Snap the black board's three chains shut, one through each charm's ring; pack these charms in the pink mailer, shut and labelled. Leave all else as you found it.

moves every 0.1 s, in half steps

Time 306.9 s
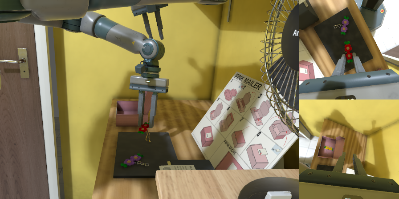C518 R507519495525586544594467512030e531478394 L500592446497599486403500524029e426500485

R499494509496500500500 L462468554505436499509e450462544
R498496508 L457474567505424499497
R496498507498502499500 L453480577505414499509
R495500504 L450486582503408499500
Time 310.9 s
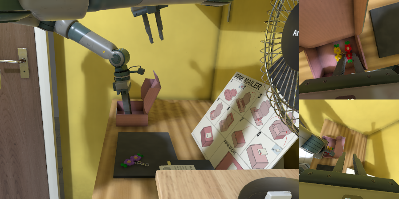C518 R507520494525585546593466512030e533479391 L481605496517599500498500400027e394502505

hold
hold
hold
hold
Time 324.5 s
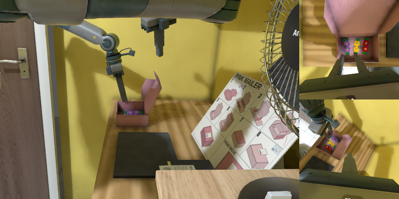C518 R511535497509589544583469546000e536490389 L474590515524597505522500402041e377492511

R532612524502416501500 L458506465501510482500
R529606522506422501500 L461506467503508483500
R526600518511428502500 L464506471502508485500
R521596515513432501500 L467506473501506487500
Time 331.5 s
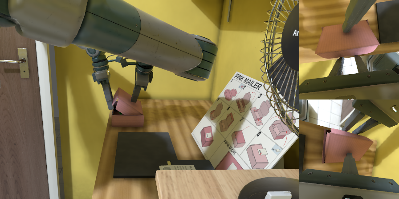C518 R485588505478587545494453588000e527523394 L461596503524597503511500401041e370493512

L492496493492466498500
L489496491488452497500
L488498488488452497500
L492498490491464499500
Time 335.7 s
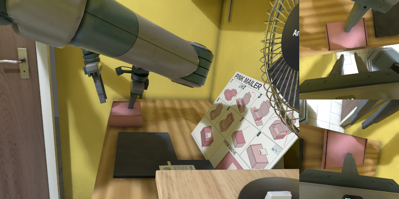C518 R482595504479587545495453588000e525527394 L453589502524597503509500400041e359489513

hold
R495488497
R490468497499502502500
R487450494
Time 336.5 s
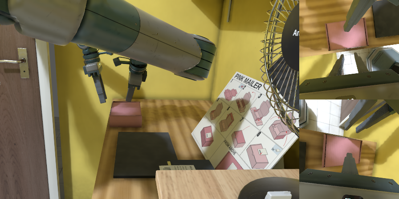C518 R480587504479587545497453588000e526523395 L452589502524597502509500400041e359488513

hold
hold
R499496497 L499498497
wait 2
R499496497
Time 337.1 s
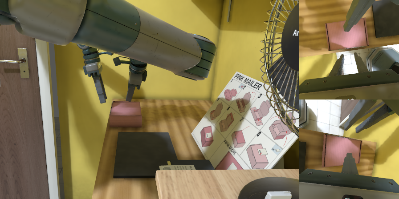C518 R480586504479587545497454588000e526523395 L452589502524597502509500400041e359489513

hold
hold
R491452515
R479408534499498502500
R469372551
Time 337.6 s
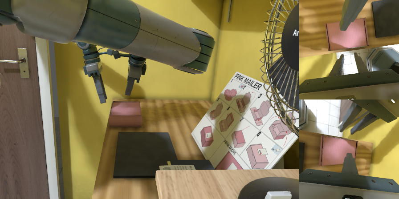C518 R478578507478587545496454589000e525519397 L453589502524597502510500400041e359489513

R466364556
R462364559499500502500
R460364558499500502500
R451366550
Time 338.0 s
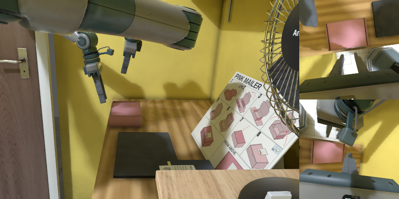C518 R471555518477587543496455589000e518506408 L452589502524597502509500400041e359489513

R437368541
R422372528502502497500
R417382517
R438418507502502497500
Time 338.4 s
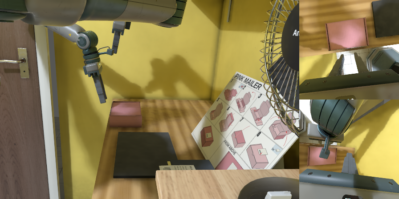C518 R459535523479587544496454589000e509492416 L452589502524597502509500400041e359488513

R467456501
hold
hold
hold
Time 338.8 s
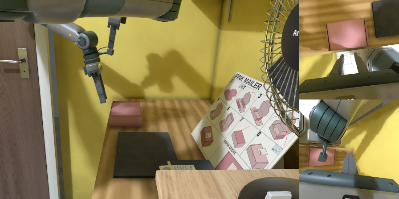C518 R457532523480587544497454589000e507489418 L453589502524597502509500400041e359489513

hold
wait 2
R500498496
hold
hold
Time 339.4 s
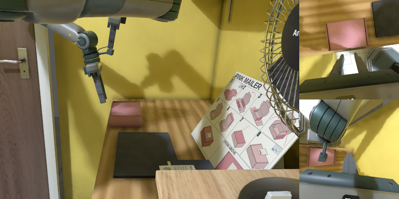C518 R456532523479587544497454589000e507489418 L452589502524597502509500400041e359489513

R500498496 B497498500
B487491500
B474482500
B463475500
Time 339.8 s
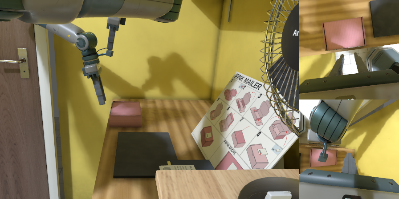C518 R456533518479588544496455589000e507489411 L452590497524597502510499400041e359488506

B458471500
R499494490 B457470501
B463474501
B473482500
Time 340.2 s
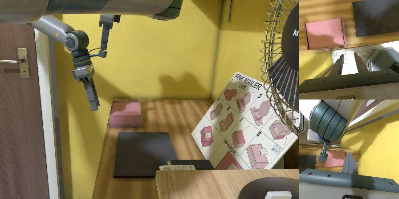C518 R453531494479587545496453588000e504489390 L450588473524597503510501400041e357488485

B487491500
hold
hold
hold
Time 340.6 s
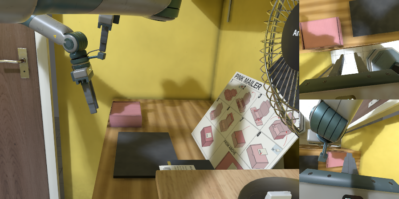C518 R454532492479587544497454589000e504489386 L450589471524597502510500400041e356489481

hold
hold
hold
hold
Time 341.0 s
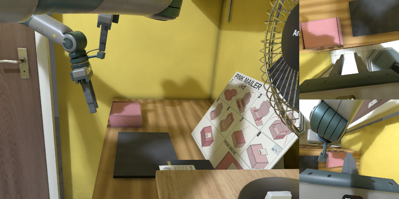C518 R453531491479587545496454589000e504489386 L449588470524597503510500400041e356488481

hold
hold
hold
hold
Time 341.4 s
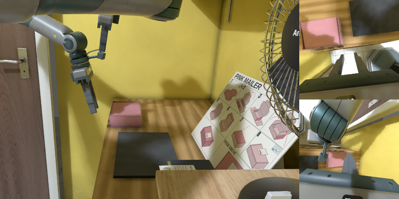C518 R453532492479587544496454589000e504489386 L449589470524597502510500400041e356489481

hold
R505494491 L524496456506518494489
R509492489 L552494415511538490500
R514488485 L571490379517552487500e574504494
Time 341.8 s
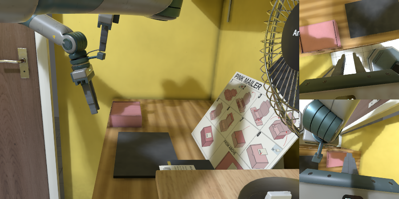C518 R454531491479587544496454589000e505489385 L452589465527596503501502400030e359489481

R518488483 L579488370520556486500e585502491
R518488483 L577488369521556485500e590504487
R515488483 L577490369521556485500e595508483
R514488485 L576490371524556484500e604514475
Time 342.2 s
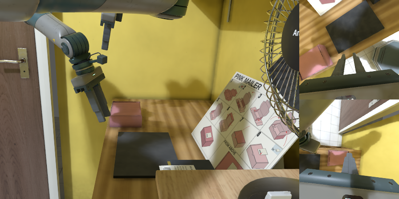C518 R457530488479587544496454589000e507488384 L466587444536593504470515406030e374489478

R514488485e507504497 L577490369524556484500e609512470
R515488483e509502494 L577490369525554485500e615512465
R515486483e510496492 L579488370527554486500e620510456
R515488483 L577490369530552485500e621510447
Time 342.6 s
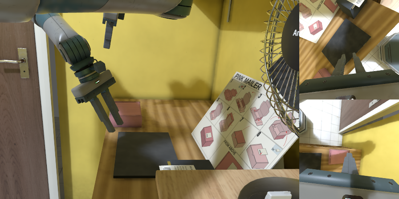C518 R459528486479587544496454589000e510487382 L479586422545589505444532424030e393491473

R517488484 L577490369530552485500e622506438
R515488483 L577490369530552485500e623502429
R514488485 L576492371533552485500e623498418
R514488485 L576490371533550485500
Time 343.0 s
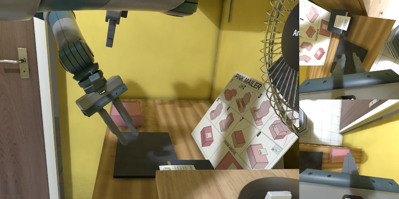C518 R462526484479587545496454589000e512486380 L492584401553584505428549451030e414491461

R514490485 L576490371534548486500
R514488485 L576490371536548487500e609494393
R513488487 L572488378536544487500e601486391
R509490489 L550492411525532490500e568488419
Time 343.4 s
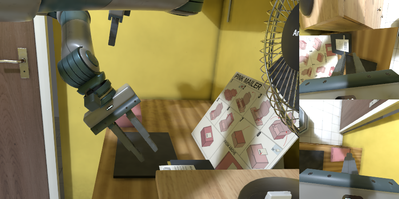C518 R464525482479587544496454589000e514486378 L505583379561579506423561484030e433490443

hold
hold
L498496499501502498500
hold
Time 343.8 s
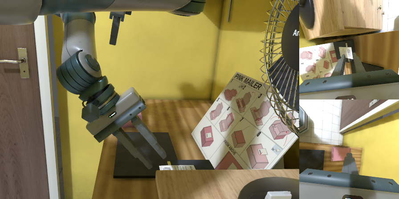C518 R465524482479587545496454589000e515486377 L508583374564577506424564493030e438489437

hold
R498498496
L500502500
L509516501
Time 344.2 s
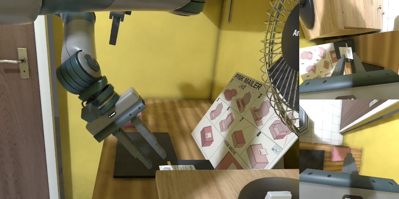C518 R465524481479587544496454589000e515486377 L508583373564577506424564493030e438489437

L518534501500498500500
L523540500
L523536500
L516522500
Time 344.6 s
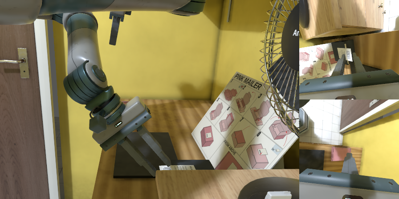C518 R465524481479587544496454589000e515486377 L512589374564577507424564493030e439494436

hold
hold
L498498499
hold
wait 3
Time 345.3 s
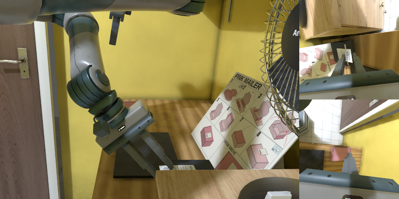C518 R465524481479587544496454589000e515486377 L513590374564577507424564493030e439495435

R497500501
hold
hold
R496498500
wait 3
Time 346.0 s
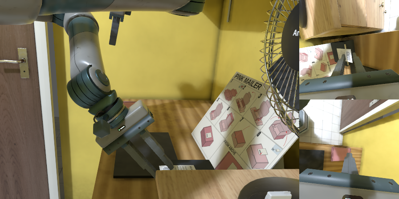C518 R465524482479587544496454589000e515486378 L513590374564577507424564493030e439495435

L498498499500500500470
hold
hold
hold
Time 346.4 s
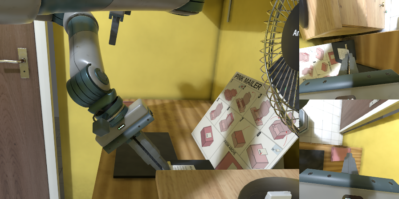C518 R465524482479587544496454589000e515486378 L513589374565576507424565493004e439495435

hold
hold
hold
hold
L497502501
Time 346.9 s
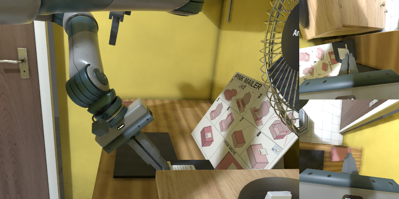C518 R465524482479587544496454589000e515486378 L514589374565575507425566493004e439495435

L498488499
L502476501e499470502
L502468501
L500464500
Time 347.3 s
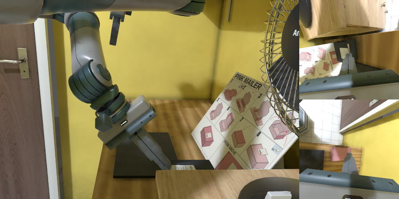C518 R465524482479587544497454589000e515485377 L515586374565576506424565493000e439492435

L504458500
L512460500
L518464501
L521462501
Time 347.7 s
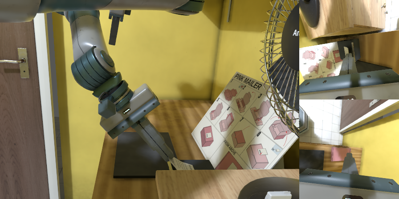C518 R465524482479587544496454589000e515485378 L516580374564577506424564492000e439486435

L518456501
L512448500e496458500
L505438499e492450502
L501444498e492452498
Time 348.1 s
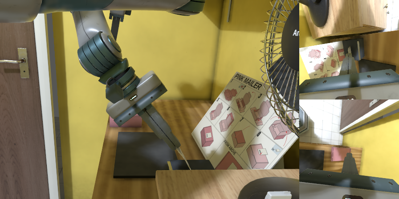C518 R465524482479587544496454589000e515485377 L519572374564577506424564493000e439480434

L498462499e494468499
R498498499 Le495490504
hold
hold
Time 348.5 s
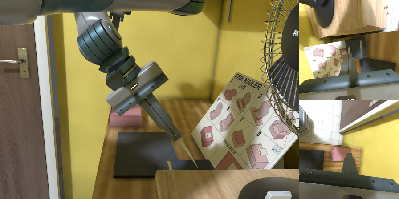C518 R465524482479587544496454589000e515486378 L519567374564577506424564493000e438476434

hold
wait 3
L496500500
hold
hold
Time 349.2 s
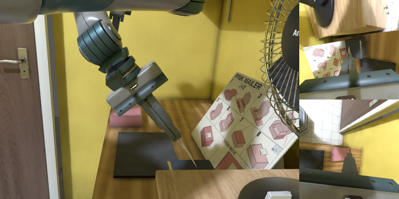C518 R465524482479587544496454589000e515486377 L519567374564577506424564493000e438476435

hold
R509516505497512505515 L482490538501500498500
R520534510494526510500 L465482577500500496500e443482566
R527552517492536514500 L450482610501500494500
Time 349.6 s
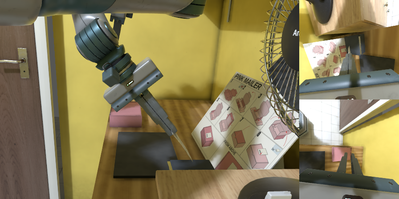C518 R467528483480587544506456590015e515487378 L516566382565576507425565493000e435475439

R530556520491540515500 L442488622500502493500
R532558520492542516500 L440498625501502494500e398500599
R534558518492542516500 L442506626501500494500e393504594
R535558516492544516500 L441510623
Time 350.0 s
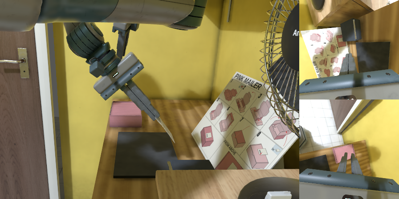C518 R473538486482588544531462587015e515493378 L506566403568573507427568494000e418474455

R533558515492544516500 L441514623500500496500
R535558516492544516500 L441516623502500497500e378534581
R535560516492542516500 L441518623501500494500e373550575
R535558516493542515500 L443518625e364564570
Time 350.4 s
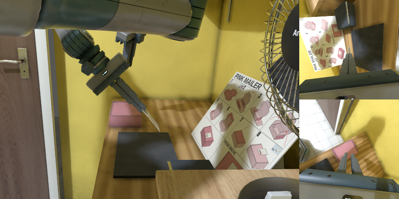C518 R479548489485588544556471578015e514498378 L497569424570571507429570494000e398479469

R533558515495544516500 L441518623501500494500e354570563
R533558515495544516500 L443518625501500494500e357564551
R535558516495544516500 L443518625502500492500e362560538
R533558515495542516500 L448516625502500492500e373548528
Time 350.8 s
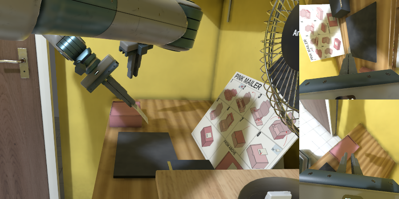C518 R485558493488589545576479562015e512504379 L488572446572569507432573495000e374489478

R534558514495542516500 L448516625502500492500e385538519
R530558511495542516500 L453514628501500494500e400526510
R529558510498544515500 L458514627500500496500
R524554510499540513500 L466512622500500496500
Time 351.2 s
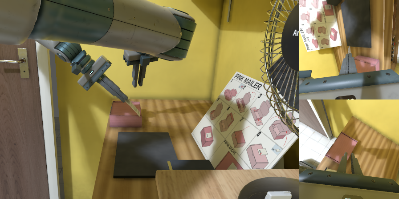C518 R489567495490589545589488544015e510509380 L481575465574566507434575495000e356494481

R521550508500538512500 L472510612
R519544507498532511500 L476508600499500497500e484480500
R516540505499530509500 L480506591
R514536504499528509500 L482508583
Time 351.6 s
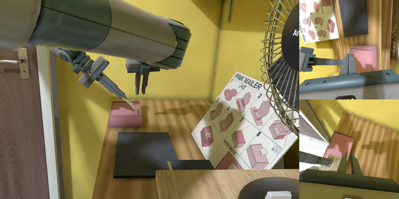C518 R493577497494589546597495523015e508514381 L476577485576565506435576495000e351491481

R510534503500526507500 L488506577
R508532502500522507500 L491506572
R504532500501520505500 L494504564501500498500
R504520500502514504500 L495500544
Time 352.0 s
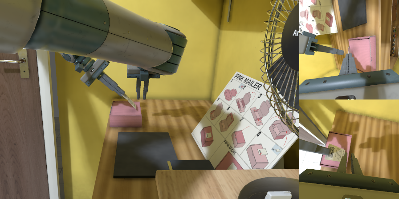C518 R494582498496589546599499512015e506518382 L474578496576565506436576495000e355483480

L496498521
R500500496
hold
hold
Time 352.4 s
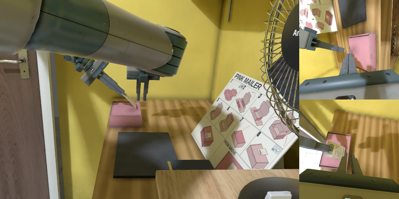C518 R494583498497588547600500508015e506519381 L474578499576564506436577495000e357481480

hold
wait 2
R502496497 L501498494
L502498492
hold
